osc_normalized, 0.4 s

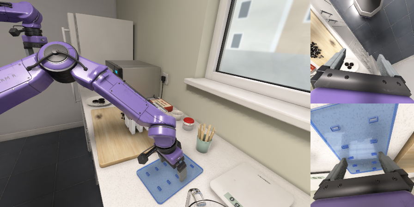R 365 -736 23, 27 -20 -94, 60 80 0, 94. L 502 -16 319, 0 0 -100, 0 100 0, 94. Camera -39 -757 442, 89 23 -39, 28 -96 6

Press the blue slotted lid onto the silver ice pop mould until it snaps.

[0.001, -0.001, 0.002, 0.000, 0.000, 0.000, -0.53, 0.000, 0.000, 0.000, 0.000, 0.000, 0.000, -1.00]
